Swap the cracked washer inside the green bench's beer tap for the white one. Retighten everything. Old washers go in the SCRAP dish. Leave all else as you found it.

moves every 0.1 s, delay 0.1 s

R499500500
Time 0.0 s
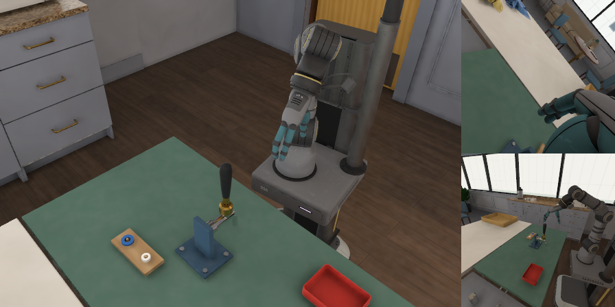C539 R534640428500600500439500420081t513490603i518589604m503590605e557629519

R499498500
R499492500e500492500
R499483500e500483500
R499475500e500476499
R499468500e499474497
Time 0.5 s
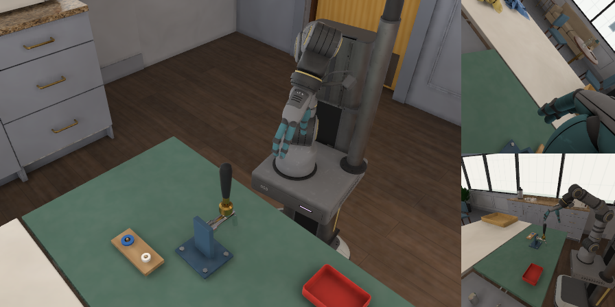C539 R534636428500600500439500420081t513490603i518589604m503590605e557625519

R499470500e499474497
R499473500e500474499
R498474500e500474500
R498474500e500474500
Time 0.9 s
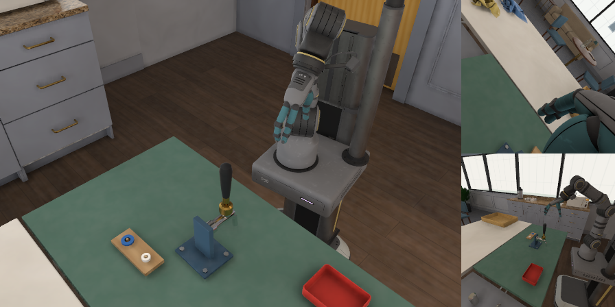C539 R534627428500600500439500420081t513490603i518589604m503590605e556618518

R499474500e500474500
R499474500e500474500
R499477500e501474501
R499483500e501477503
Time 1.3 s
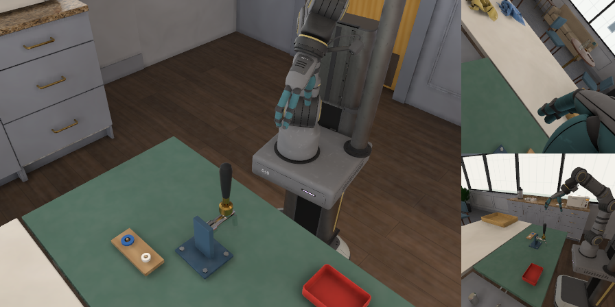C539 R534618428500600500439500420081t513490603i518589604m503590605e556609518

hold
hold
hold
hold
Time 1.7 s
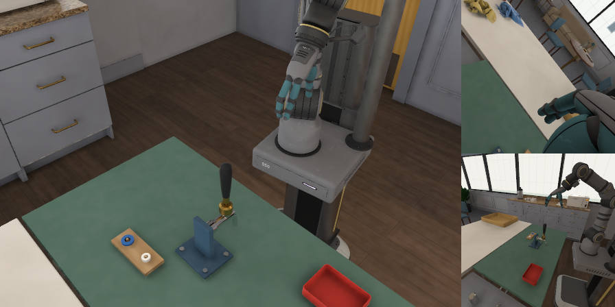C539 R534614428500600500439500420081t513490603i518589604m503590605e557603519

B501503498
B503513488
B506528474
B509542463
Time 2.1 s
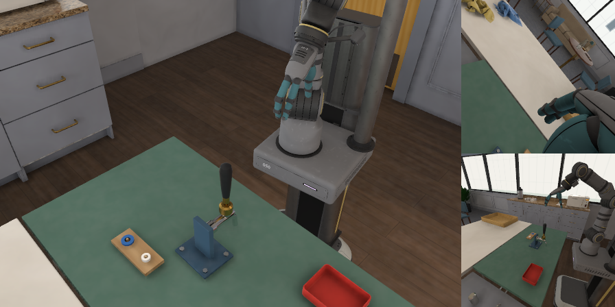C539 R533614426500600500436500423081t513490603i518589604m503590605e560603515

B511547459
B510543461
R497500500 B507532471
B504516485
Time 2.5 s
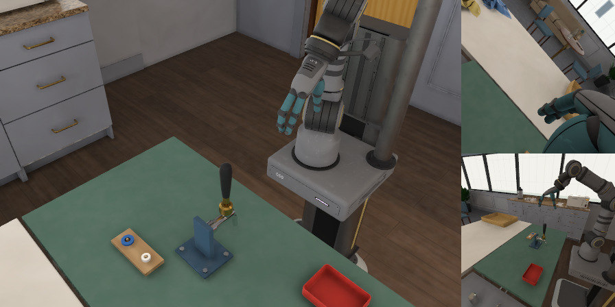C539 R535614414500600501429500430081t513490603i518589604m503590605e568603504

hold
hold
hold
hold
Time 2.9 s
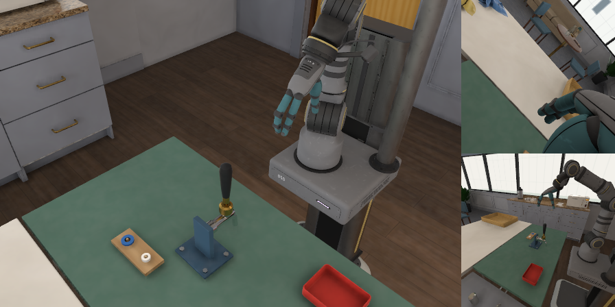C539 R533614414500600500428500431081t513490603i518589604m503590605e570603501

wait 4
Ri501500500
Ri502500500m501500500
Rm502500500
hold
hold
hold
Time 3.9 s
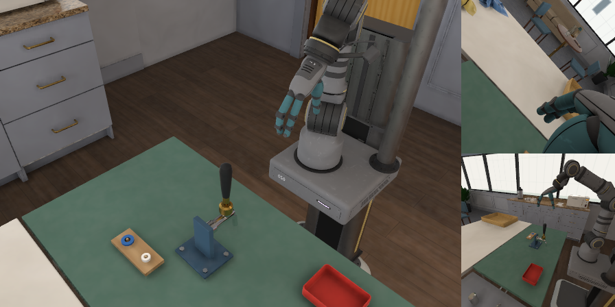C539 R534614414500600500428500431081t513490603i520589604m505590605e570603501

hold
R494505502500508500500t500501500i500496501m500498500
R488510505500518500500t500507501i500490501m500493500
R479519510500532499500t500512501i500486501m500488500
R471526513500544499500t500515501i500488500m500488500
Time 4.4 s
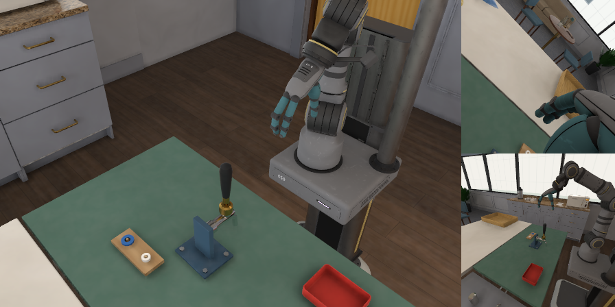C539 R532616415500600500420500440078t513493604i520582606m505586605e571603500

R465531515500553500500t500512500i500491500m500488500
R462533517500558501500t500505500i500496500m500495500
R462535518500560501500t500504500i500497500m500495500
R462535519500561500500t500506500m500498500
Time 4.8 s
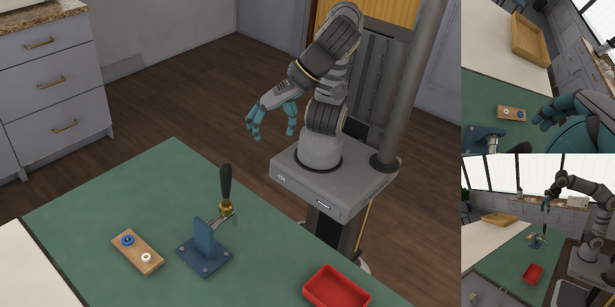C539 R519629421501600500400501508054t513506605i520571606m505573605e568603493

R462535520500561500500t501516499i500493500m500494499
R463535520501560500500t500504500i500498500m500498500
R465534520501558500500t500496500i500501500
R468531518501554500500
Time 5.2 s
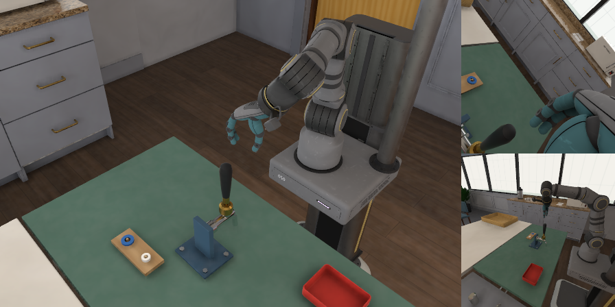C539 R507639427501600500425501566041t513515604i520567606m505569605e562605484

R474525515500543501500m500501500
R481517511500531501500t500498500
R489509507500517501500
hold
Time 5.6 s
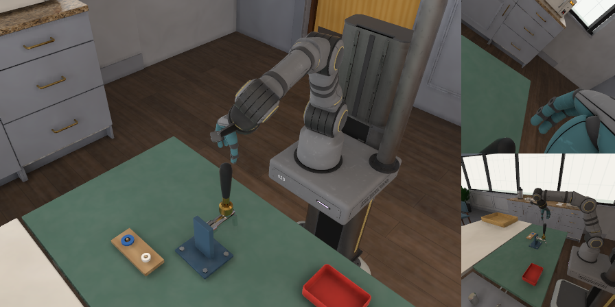C539 R499648432500600500466500594050t513508605i520570605m505570605e553610474

hold
R500500500
hold
R500501500500500499500t500502500i500498500m500498500
R499508502500501499500t500508500i500496500m500496500
R498516504500503499500t500502500i500499500m500498500
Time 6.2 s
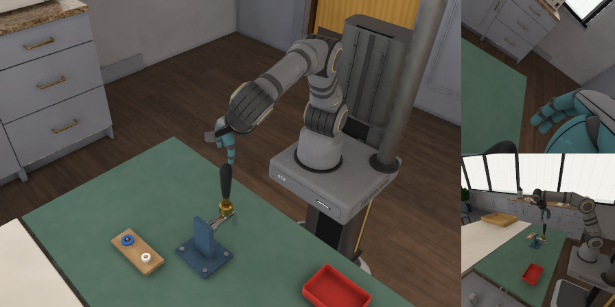C539 R499648432500600500469500595049t513508605i520570605m505570605e552610473

R498528504500508500500
R499537503500512500500
R499542501500515500500
R499542501500515500500t500502500i500497500m500497500
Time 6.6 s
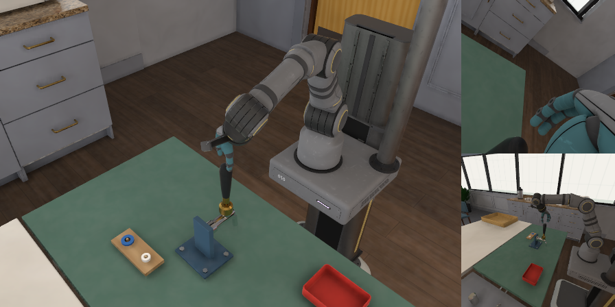C539 R498657433500600500476500597045t513511605i520569605m505568605e551611473

R499536501500513500500t500504500i500495500m500495500
R500527501500510500500
R500515500t500504500i500495500m500495500
R500507500t500504500i500495500m500495500
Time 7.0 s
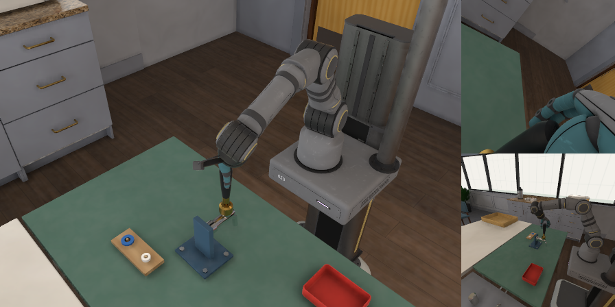C539 R498670433500600500492500600038t513514605i520565606m505564605e549613470

Rt500504500i500494500m500495500
Rt500504500i500494500m500495500
Rt500504500i500494500m500495500
Rt500505500i500494500m500495500
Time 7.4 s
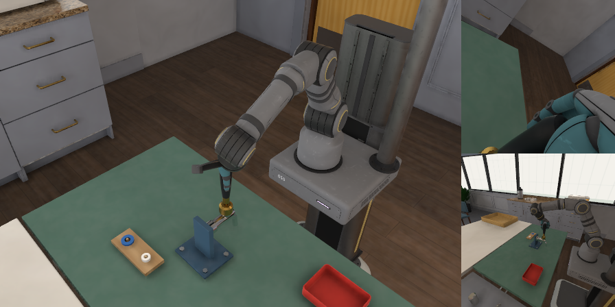C539 R498672433500600500494500600027t513518605i520558606m505558605e549613469

Rt500505500i500499500m500495500
Rt500501500i500498500m500499500
Rt501513497i499492498m500495498
Rt502522492i498487495m500490495
R499500500500499500500t502524492i498486495m500489495
R499499500500493500500t502524491i498485495m499488495
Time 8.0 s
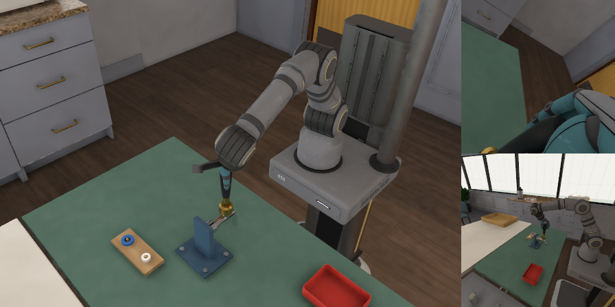C539 R498672433500600500494500600020t513522604i520555605m505554605e549613469

R499499500500482500500t502523492
R499499500500467500500
R499499501499451500500t502526490i498484495m500488495
R498498500499439500500t500529488i498482494m501487494
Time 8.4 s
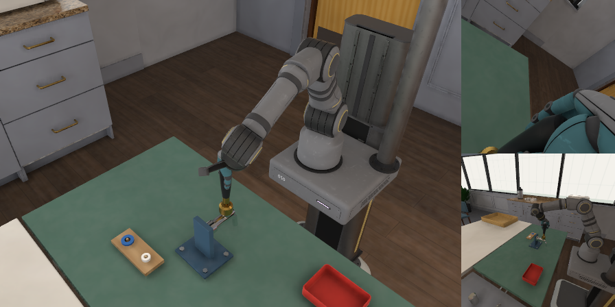C539 R498672433500600500470500595019t516523604i520555606m504553605e553610474

R498498500500433500500t499532486i497480493m501486494
R498498499500431501500t497532486
R498499499500431501500i497482493
R499499499500432500500
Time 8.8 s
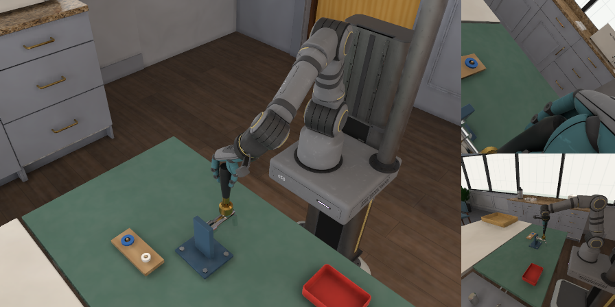C539 R498671433501600500411501545019t514522605i520554606m505553605e564604490

R500499499500432500500
R500499499499435500500
R500498499499439501500
R499498500499443501500e495502523
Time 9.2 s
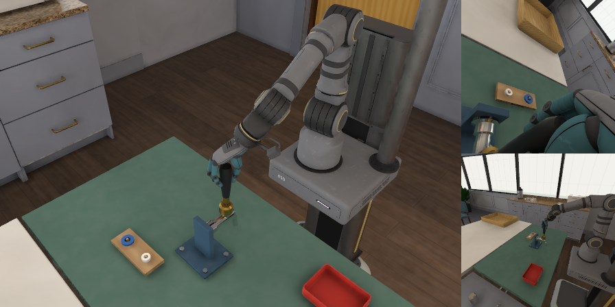C539 R498671433501600501403501476019t512523604i522553606m506554605e570603500

R499499500499445501500t505532486m498483492
R499499500499446500500
R499500500500444499500
R499500500500440499500
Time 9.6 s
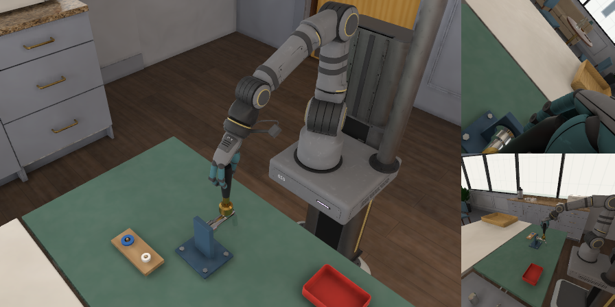C539 R498671433500600500439500421018t511523604i522554606m504554605e567604507

R499499500500436500500
R499498499499433501500t505531486i496481492
R500497498498432501500
R500497498498431500500
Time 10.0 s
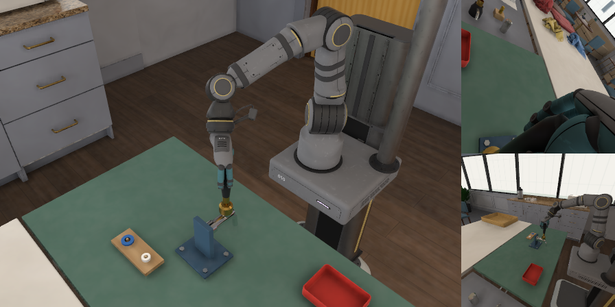C539 R498671433500600502508502400018t512524604i522554606m503554605e561604491

R500497499499431499500
R501497499500431498500
R501497500500436498500
R501496500500447498500e474520484
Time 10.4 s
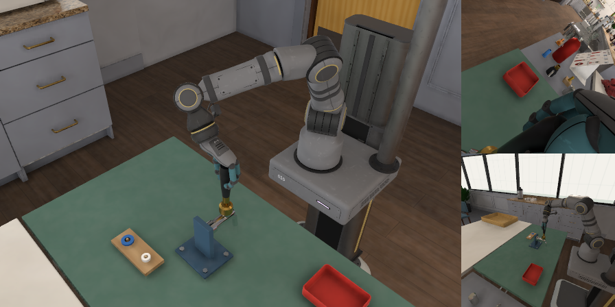C539 R498671433499600500578501438017t513523604i523554605m503552605e550613469

R501496500500463499500e482511494
R501496500500480500500t504532486i494480492m502486493e490505500
Re496501501
hold
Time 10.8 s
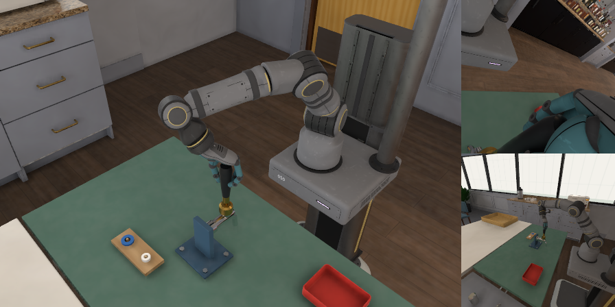C539 R498671433500600500599500484018t513523604i523554605m503552605e543618465

hold
R500498502500499500500t503526490i495483494m500488495
R500499502500500500500t501511497i498494498m500495498
R500500502501511500500t500499500i500501500m500501500e500494509
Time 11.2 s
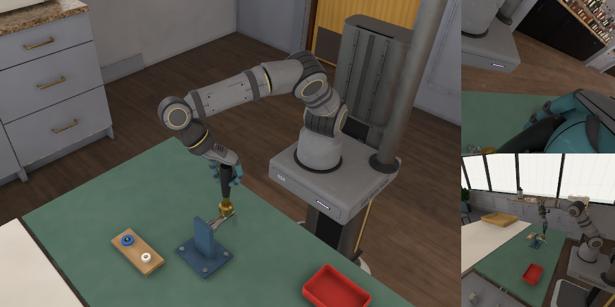C539 R498671433500600500599500486019t513522605i522554606m505553606e543618465

R500500502501525500500t500499500
R500499501500543500500t500499500i500502500m500502500
R500499501500556500500t501499500i500502500m500502500
R499499501499565500500t501496499i500505499m500504499
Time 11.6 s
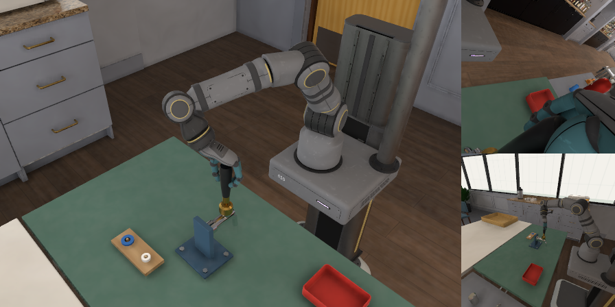C539 R498671433500600501584501446024t513520605i522556606m505556606e546613472

R499499501499567499500t501493499i499508499m500509499
R499499501499568499500t500494500i498506500m500507500
R499500501500568499500t500498500m500504500
R500500501501567500500
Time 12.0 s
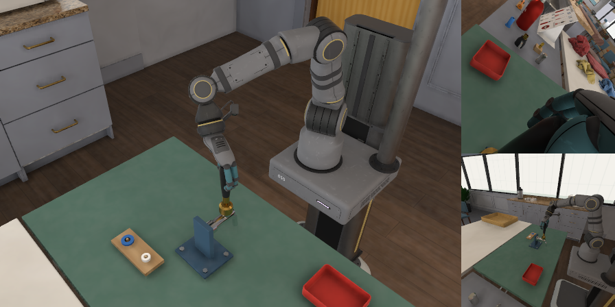C539 R498671433500600501529500404037t513514604i521563605m505563605e556606484

R499500500500566500500t500501500
R499499499499561501500
R498498498498557501500
R498497498499554501500
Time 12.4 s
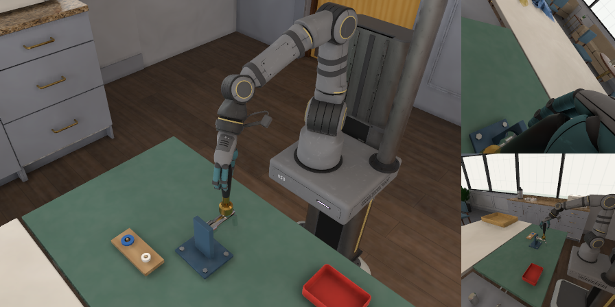C539 R498671434501600501447502415036t513515604i520564606m505563605e568603505

R498498499499554501500
R499499499500555501500
R499500499500559501500
R498499499500563501500
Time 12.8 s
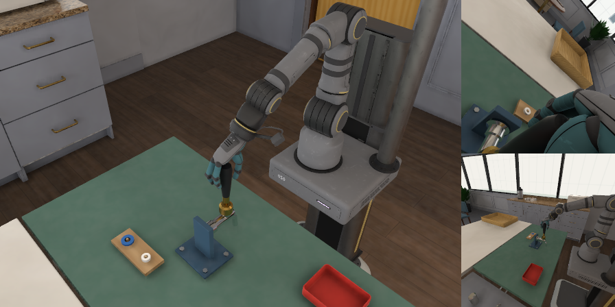C539 R498671434501600501410502457036t513515604i520564606m505563605e572603503

R498499500500567501500
R498499500500568501500
R499500500500569501500
R499500500500569501500t499501500i500497500m500499500
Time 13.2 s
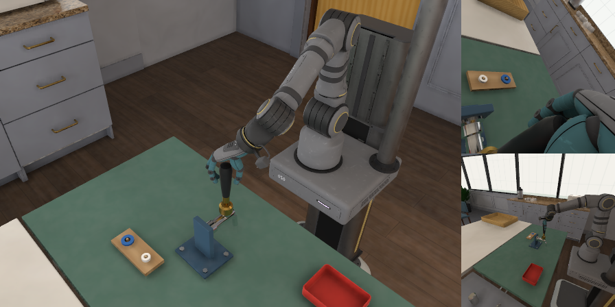C539 R498671433501600500406501534036t513515604i520564606m505563605e566603493

R500500500500569501500t499505500i500494500m500495500
R500500501501567500500i500494500e466521456
R500500500501559500500i500493500m500495500
R500500500501547500500t500504500i500493500m500495500
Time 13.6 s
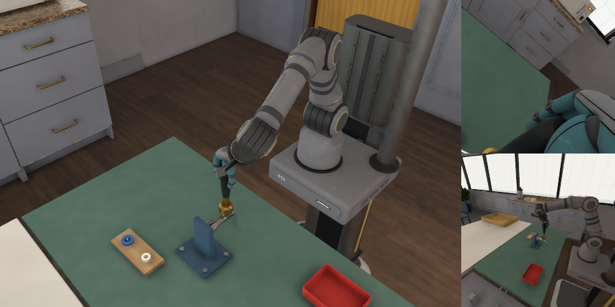C539 R498671433500600499461501592028t512518604i520558606m505559605e553608478

R500500500501529500500t500504500i500493499m500495500
R500500501500512500500t500504500i499499499m500495500
R500500501500494500500t501503499i499496499m500498499
R500500500500479500500t502510498i498493498m500496498
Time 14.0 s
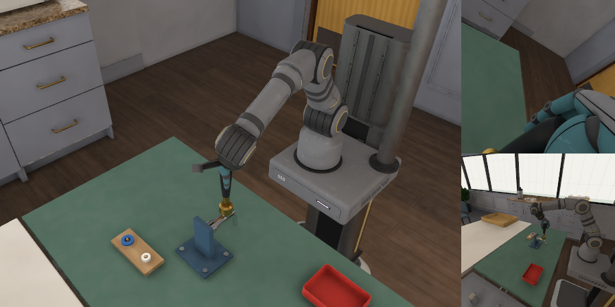C539 R498671433500600500493500600023t512520605i521555606m505556606e547613471

R500500500500461500500t502514496i498490497m500495497
R500499500500447500500t501513497i498491498
R500499500500437500500t500510498i499492498m500496499
R500499500500433500500t500511497m500496499
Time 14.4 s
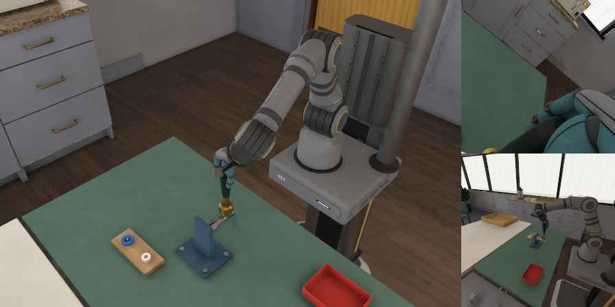C539 R498671433500600500448500585021t514521604i520554606m505555605e553609476

R500499500500432500500t500513496i499491497m500495498
R500499500500432500500t500515496i498490497m500494498
R500499500500432500500
R500499500499432500500
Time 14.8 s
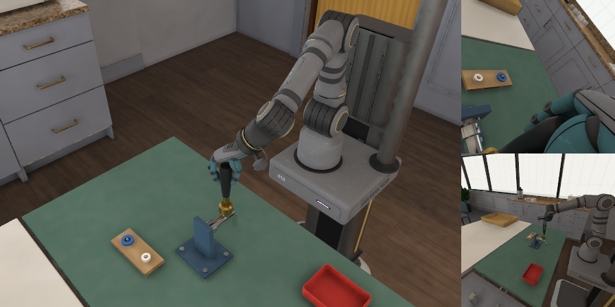C539 R498671433501600500402501521021t513522604i521554606m505555605e565604491

R500499500499435501500t500514496
R499498500499440501500
R499498501499444501500
R499499501499446500500
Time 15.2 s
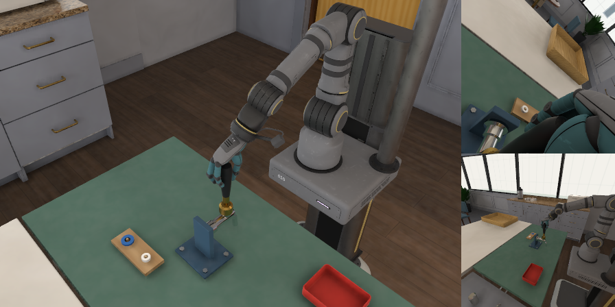C539 R498671433501600501420501440021t513522604i520555606m505556605e571603504

R499499501499446500500
R499500501500443499500
R499499500500439499500
R499499500499435500500
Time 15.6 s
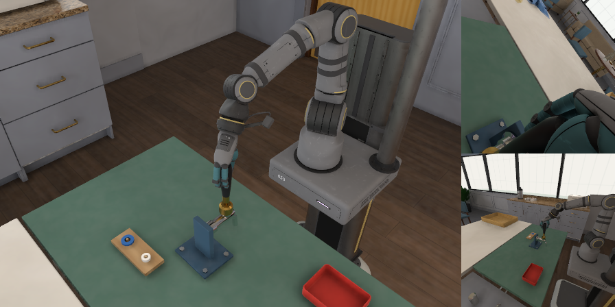C539 R498671433501600502475502403020t513522604i521555606m505556605e564603501

R499498500498433500500
R499498499498432500500
R499498499499431499500e465524436
R500498500499431499500
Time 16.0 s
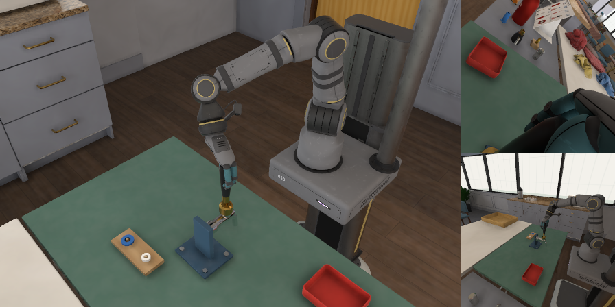C539 R498671433499600501543501410021t513522604i520555606m505556605e557606485

R500497500500432499500
R500497500500440499500
R500497500500451499500
R500497500500468499500
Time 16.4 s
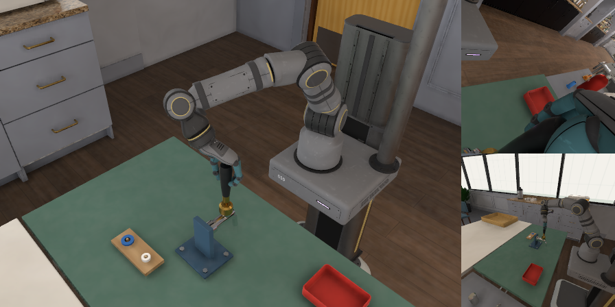C539 R498670433500600500596500472021t513522604i520554606m505555605e544616468

hold
hold
hold
hold
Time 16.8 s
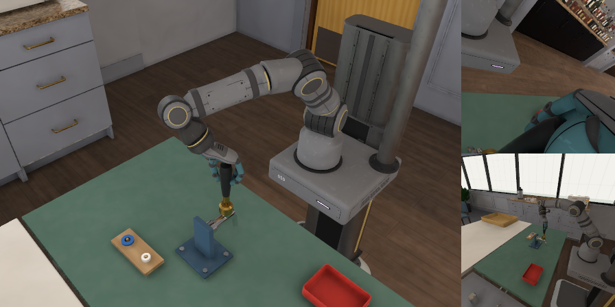C539 R498670433500600500599500486021t513522604i520554606m505555605e542618466

R500498500500499500500t499509498i499494498m500496498e498499504
R500499500500500500500t500502500i500498500m500499500e497497506
R500500500500511500500t500499500i500501500m500501500e500493511
R500500500500525500500t500499500i500502500m500502500
R499500500500543500500t500498500i500502500m500502500
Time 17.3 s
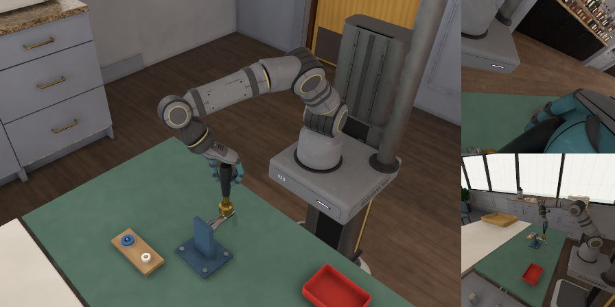C539 R498670433500600500599500483023t513520605i521555606m505556605e542617468

R499499500500556500500t500498500i500503500m500503500
R499499501500564500500t500494500i500508500m500506500
R500499501500567500500t500496500i499507499
R499499501500568500500t500498500i499505499
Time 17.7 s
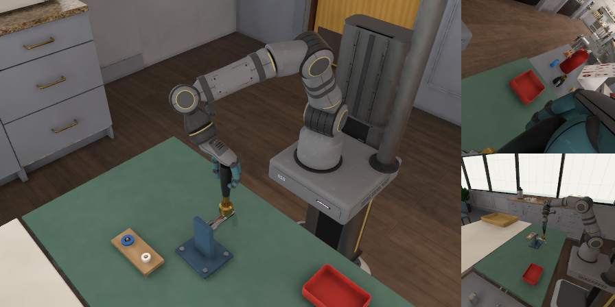C539 R498670433500600501565501424032t513516604i521561606m505561605e552608481

R499499501499568500500
R499500501500567500500
R499500501500566500500
R499499499499562500500i500499500
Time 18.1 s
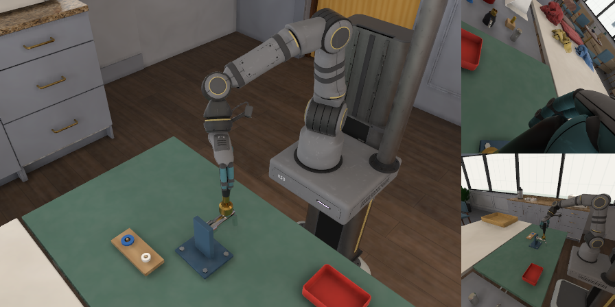C539 R498671434500600501499501400036t513515604i520564605m505563605e562604495

R498498498498558501500
R498497498498556501500
R499498499499555501500
R499499499500555501500
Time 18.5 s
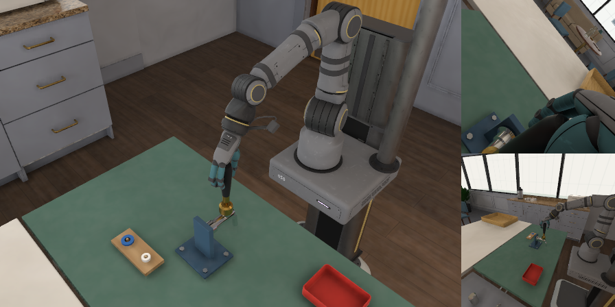C539 R498671434501600501433501426035t513515604i520563605m505563605e570603504

R499500499500559501500
R498500499500564501500
R498499500500567501500
R498499500500569501500
